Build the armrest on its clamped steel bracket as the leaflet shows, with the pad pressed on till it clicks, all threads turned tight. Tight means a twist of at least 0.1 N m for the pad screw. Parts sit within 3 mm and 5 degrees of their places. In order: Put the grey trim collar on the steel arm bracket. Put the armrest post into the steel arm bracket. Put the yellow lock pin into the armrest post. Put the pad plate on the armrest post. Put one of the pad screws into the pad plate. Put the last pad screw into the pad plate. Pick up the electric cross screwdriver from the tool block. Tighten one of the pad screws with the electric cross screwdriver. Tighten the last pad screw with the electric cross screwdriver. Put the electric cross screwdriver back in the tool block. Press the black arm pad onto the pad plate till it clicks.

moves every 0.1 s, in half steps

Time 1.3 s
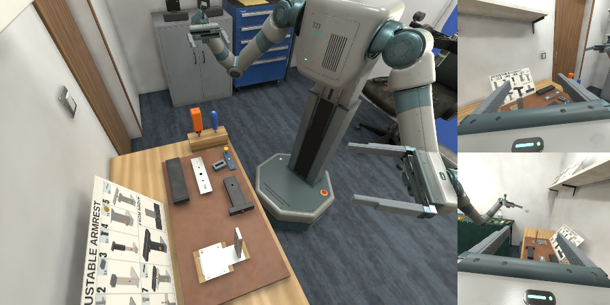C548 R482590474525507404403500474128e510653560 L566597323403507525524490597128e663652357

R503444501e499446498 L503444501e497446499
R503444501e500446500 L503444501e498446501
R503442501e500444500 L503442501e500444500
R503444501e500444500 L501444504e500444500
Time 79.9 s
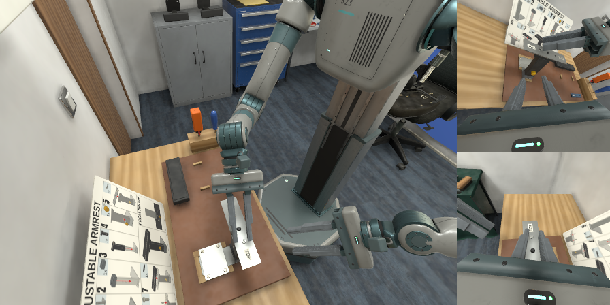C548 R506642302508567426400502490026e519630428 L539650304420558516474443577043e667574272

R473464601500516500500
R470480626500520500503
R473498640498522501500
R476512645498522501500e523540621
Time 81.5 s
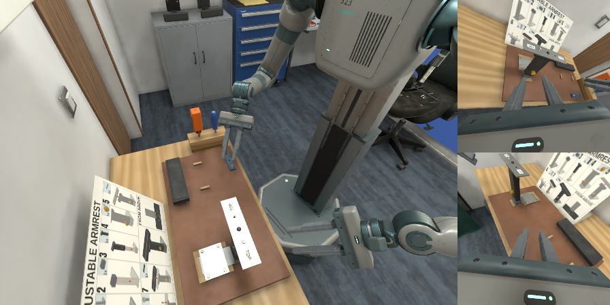C548 R497660386478566428404500529029e548638511 L540650304420558516474443578043e667574272

R518594613500520500500
R522594596498520501500
R524590576499516503500e608482533
R521572552501512502500e598494505
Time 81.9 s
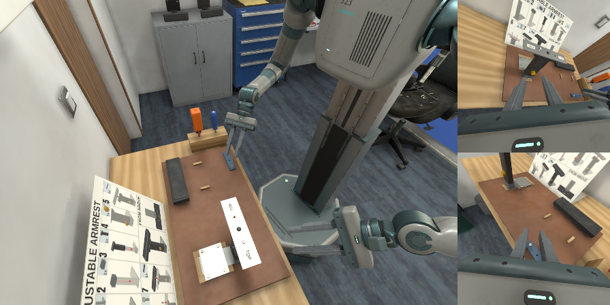C548 R500677405470565431408500540029e565633524 L539650304420558516474443578043e667574272

R515548531e576504487
R509526514e546504485
R504510505500502500500e524504489
hold
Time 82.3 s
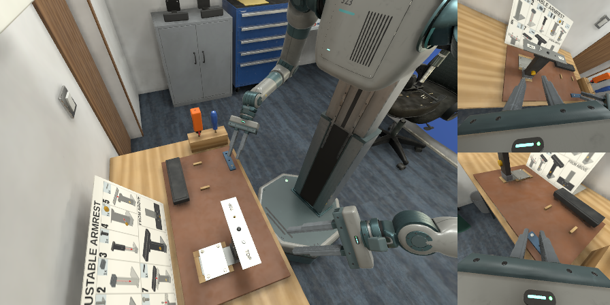C548 R502684408467566432410500543029e575633522 L539650304420558516474443578043e666574272

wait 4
R501500502
hold
hold
R499506496
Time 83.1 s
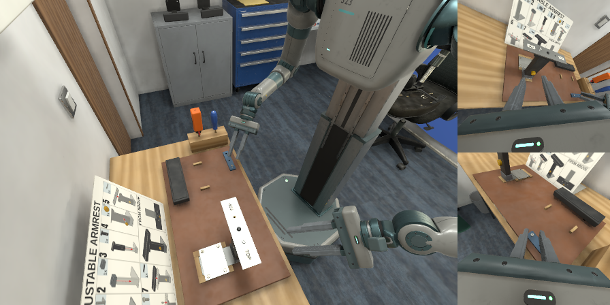C548 R502684408467566432410500543029e575634522 L539650304420558516474443578043e667574272

R497512492
R494522485
R491528482
R491532480
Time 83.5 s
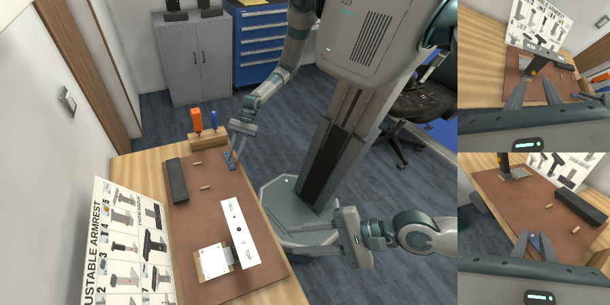C548 R501687406467566432410500543029e574635519 L539650304420558516474443578043e667574272

R491530480
R493524488
R497516492
hold
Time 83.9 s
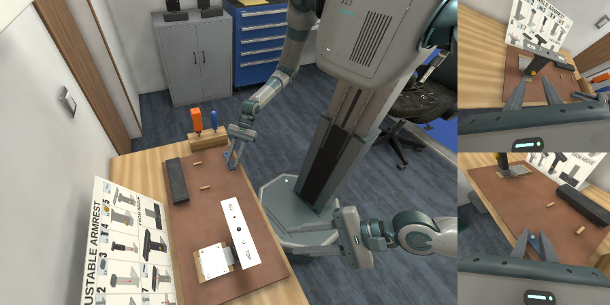C548 R500692403467566432410500543029e573637516 L539650304420558516474443578043e667574272

R500502500
hold
R499500503500500500471
hold
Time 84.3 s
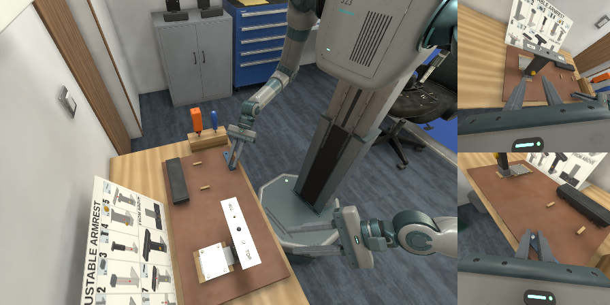C548 R500692403467566432410500543010e573637516 L539650304420558516474443578043e667574272

hold
R501498502
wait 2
R501492502
R501482502
R497458497
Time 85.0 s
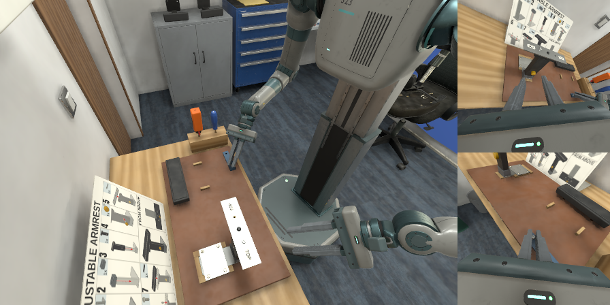C548 R500691403467566432410500543010e573637516 L539650304420558516474443578043e667574272

R490436491
R481412477500498500500
R475396462500496500500
R474386446500492500500e428522460
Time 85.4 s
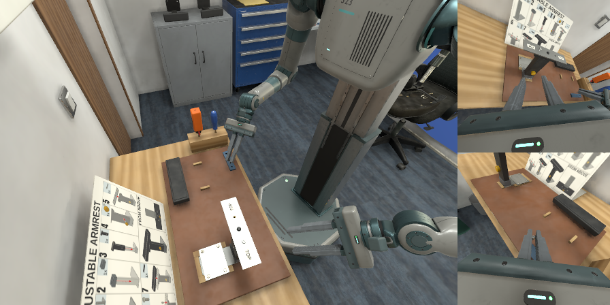C548 R497679399468566432410500543010e570638513 L540650304420558516474443578043e667574272

R477386432500486500500e408524446
R481390420500482500500e395524434
R486396409498480501500e391522417
R491404399498478501500e391518401
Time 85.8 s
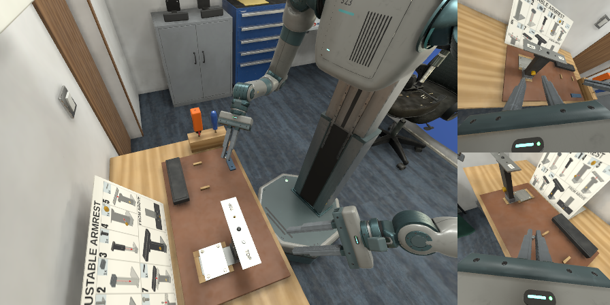C548 R494661387473566430406500535010e555643503 L539650304420558516474443578043e667574272

R496410391500478500500e394514390
R500418385499478498500
R505426379499478498500
R508434376500478500500
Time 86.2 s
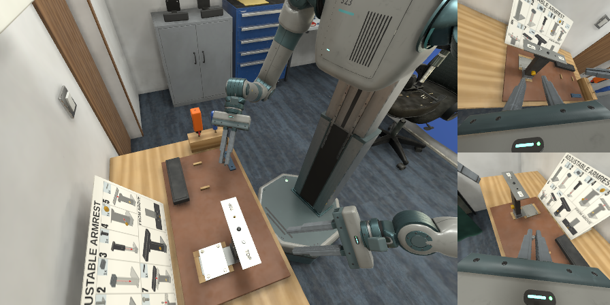C548 R493647368482566427403500523010e538644484 L539650304420558516474443578043e667574272

R511440373500476500500
R515448371500476500500
R518458368500476500500
R522468368498474501500e453472377
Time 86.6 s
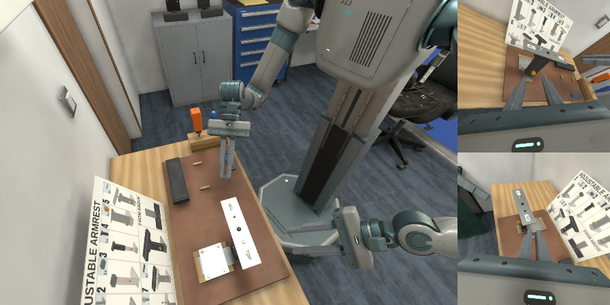C548 R495639346492566425401500510010e526641462 L539650304420558516474443578043e667574272

R526478369498472501500e461468382
R527496377498472501500e473470397
R528512392498474501500e481472413
R525524423498480501500
